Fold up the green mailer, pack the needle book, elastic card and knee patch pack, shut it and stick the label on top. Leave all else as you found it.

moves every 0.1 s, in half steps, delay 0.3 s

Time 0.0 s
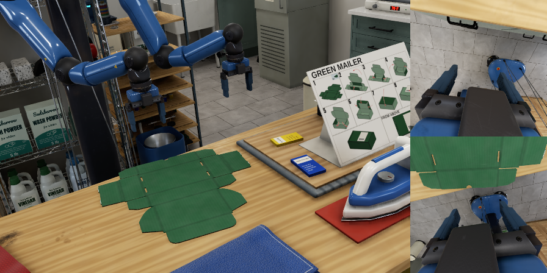C526 R435642578500600500410500456094e366598616 L514647646500600500410500456094e445612678

hold
R487496500498498496500 L486498496499500498500
R468490499495496491500 L466498487498502496500
R442482498492494486500 L438496479494504494500
R418476497489490479500 L416492471493506492500
R405472497488488477500 L402492467493506490500
R404472495488488477500 L401492465493506490500
R406472494488488477500 L403494464493506490500
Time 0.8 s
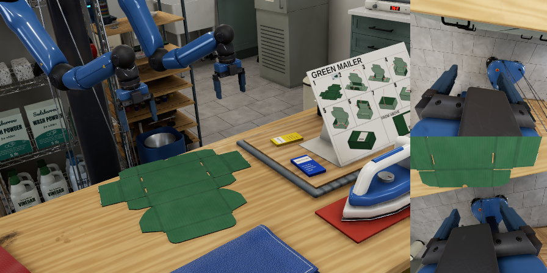C526 R426639577508600495412505452094e359604619 L505646643503600497409502458094e438614680

R407474496488488477500 L407494464493506492500
R406478499489492481500 L406494465492506493500
R404484500492498486500 L406494465492504493500
R401490502497504495500 L404490466491504496500
R397498504501508502500 L403484464488502500500
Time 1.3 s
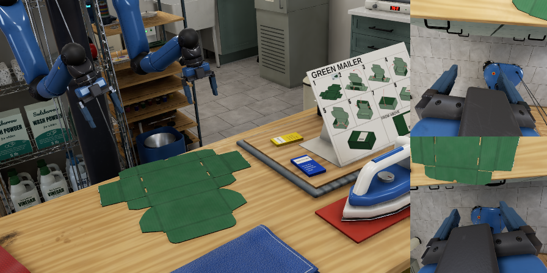C526 R397631576533593485421519441094e329617633 L475644632513599490408509463094e416619690

R396506506502514508500 L405474463487496509500
R396514509507520512500 L408462461485492522500
R409514509509520516500 L421458468485490526500
R430512506508516514500 L441464475486490524500
R458508502505510509500 L465476485491492516500
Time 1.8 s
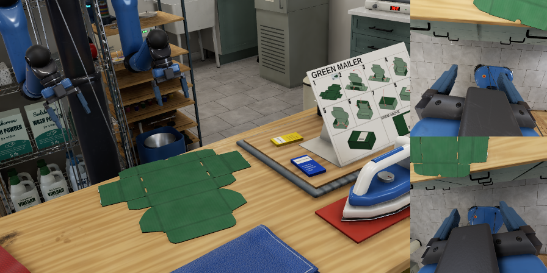C526 R369631578530594483416518449094e316619645 L448638622509597479408500461094e411619697

R482504501 L487490493
L498498496499500503500
hold
hold
hold
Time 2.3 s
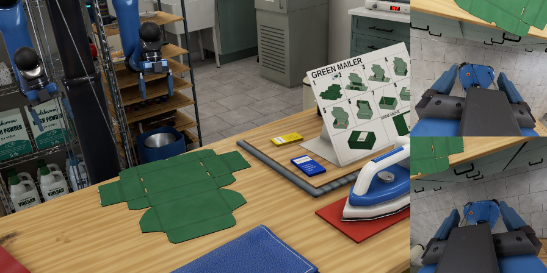C526 R358632579523596484411514456094e314619648 L440632619499596473411487456094e411619696

hold
B504501501
B511502502
B518502502
B524503503
B530504504
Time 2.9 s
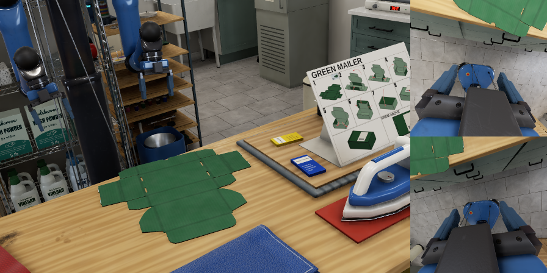C526 R359632578523596484411514456094e316619646 L440632618499596472411487456094e413619694

B534505504
B536506505
B536506505
B536505505
B534505505
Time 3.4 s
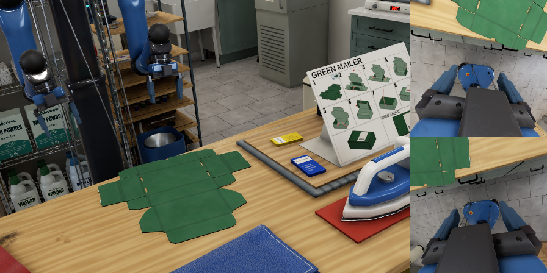C526 R370632565523596485412514455094e323619636 L450632606499596473412487455094e420619684

B531505504
B527504503
B522503503
B515502503
B508501501
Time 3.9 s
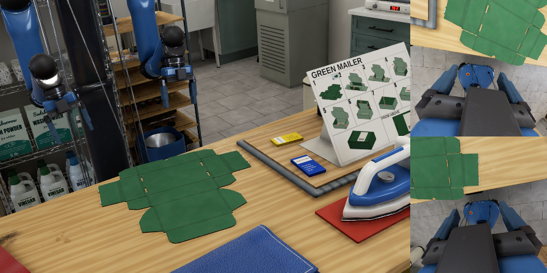C526 R384633548523596485413514454094e337619617 L464633591500596473413486453094e432619668

hold
hold
hold
hold
hold
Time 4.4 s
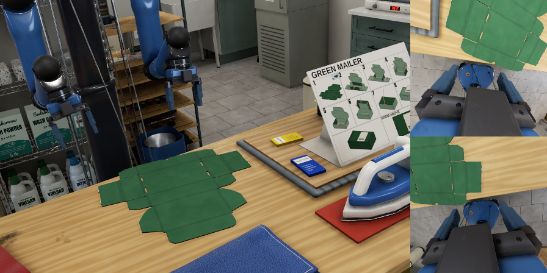C526 R387632545523596485413514453094e340619613 L466633588500596473413486453094e435619664

hold
hold
hold
hold
hold
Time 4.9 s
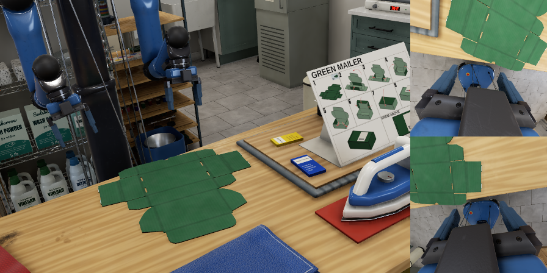C526 R387632545523596485413514453094e340619613 L466633588500596473413486453094e435619664

R510510485498502501491 L513508486499502498493
R524524469497504499474 L527520467499504498478
R538536452496506500500 L544532447496504497500
R546546438493508499460 L554538436495504496464
R550550432493510499460 L558542432495506496500
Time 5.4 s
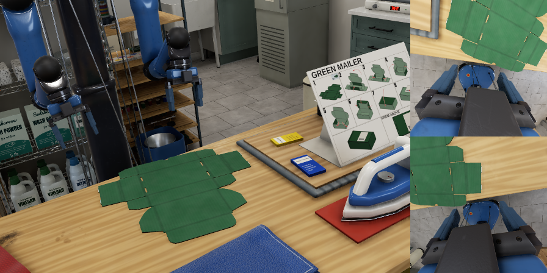C526 R389635542523596484412514454094e341619611 L469634585500596472412487454094e436619662

R550550434493510499460 L558542432495506496467
R550548434490508499464 L558540432495506496500
R550548434490508499461 L558540430495506496481
R550550434493510499500 L558540430494506494500
R549550435493510499460 L558540432493506495485
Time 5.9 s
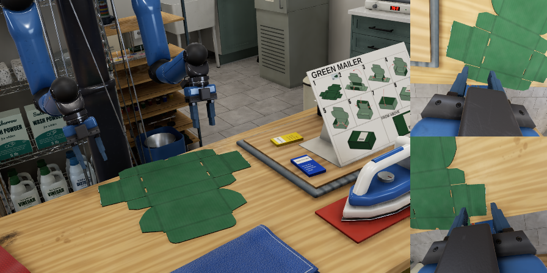C526 R401647526521595477409511460054e346618604 L483645568502595469410488459043e442618652

R544550439492508498467 L560540431494508497500
R539550449492506498500 L558542430495508496486
R522548470496504500500 L554542436494506494500
R509546491497502499500 L547542445495504496500
R502540499 L529544466496502497500
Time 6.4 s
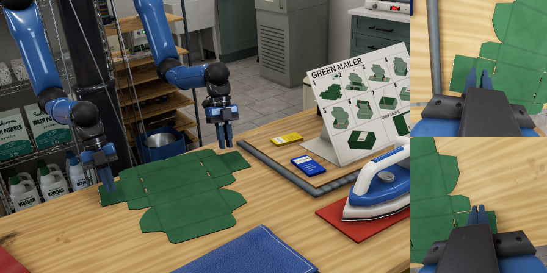C526 R414661509520593469406509467000e355616592 L499656549502593464407489466007e452614637

R499532503 L511544487
R498516501 L500540500
R497504504 L497532504499500498500
R498502508500498500500 L495520516499498498500
R499502514500496500500 L491508530500494500500
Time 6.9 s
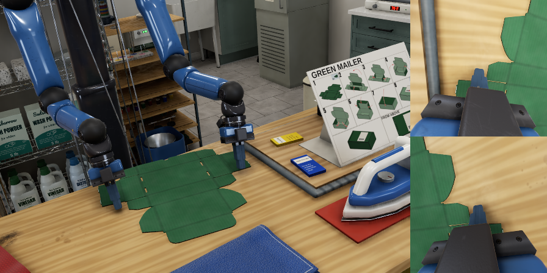C526 R416672506520592467406509468000e357615590 L507670539504592462406491469000e460609627

R496500523501492502500 L489502542500490500500
R496500527501490502500 L486502553500486500500
R505500518502484499500 L488502557501484502500
R512500505502480499500 L488502554503484501500
R512500498500484500500 L491502541502486499500
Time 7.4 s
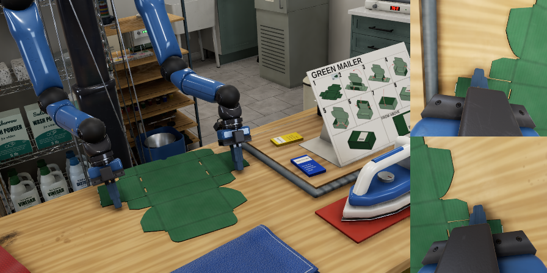C526 R415672509521592467407508464000e355616592 L506672545507592461407491464000e457612632

R511500496500490500500 L493502529500490500500
R507500496500494500500 L497502515501494502500
hold
L498502501
hold
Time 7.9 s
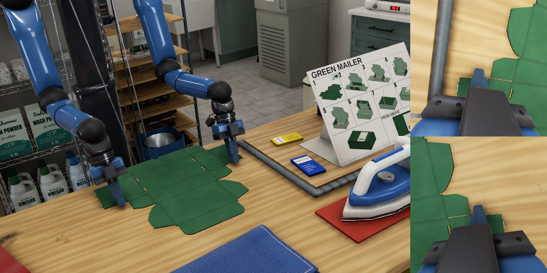C526 R418672510525592471413508452000e356616591 L503672557511592463413491452000e450616643

R500498500 L498498501
R502478499 L500478500
R504458498499498498510 L499456498499504498510
R517450507497480495508 L481446511496520489508
R532454521496460493515 L457448530491538480513
R543468533493442490500 L437460548487552473500
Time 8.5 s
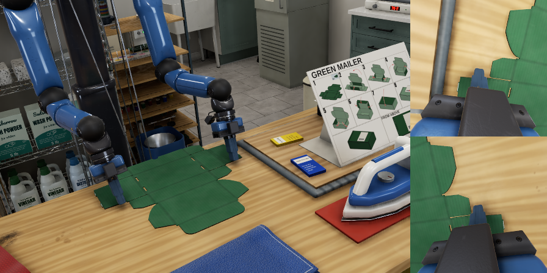C526 R418668510526592471413509451000e356616591 L503667557511592463412491453000e449616643

R551484543492430489517 L427472558486562466515
R553494546491426487500 L420480562484568463500
R553496546492424486517 L419482560483568464519
R553496546492424486500 L419484560483568464500
R553496546492426486509 L419486560483568461508
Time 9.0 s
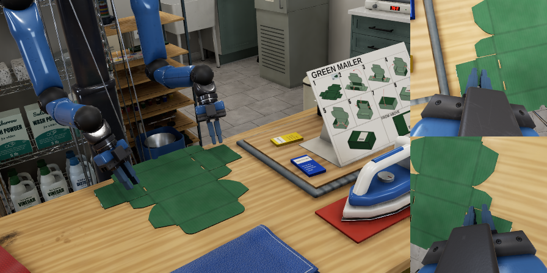C526 R430661519547587485453510412025e356616591 L486657570512584447401515501021e433619666

R549496548491426487500 L417494557482566459500
R546498548491426487507 L417508552482564458508
R540508544493432488500 L418530542482558455500
R533524535494446489500 L426548531483548452503
R518544520497470495500 L445548521486534462500
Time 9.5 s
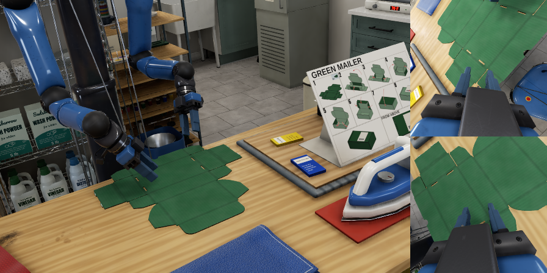C526 R444660532557581517523504403050e362613585 L464655586501571429432552551045e414611690

R506552506499490498500 L464536513490522473500
R500542500 L481518506494512485500
R499524498 L493506504
R499514498
R497516499
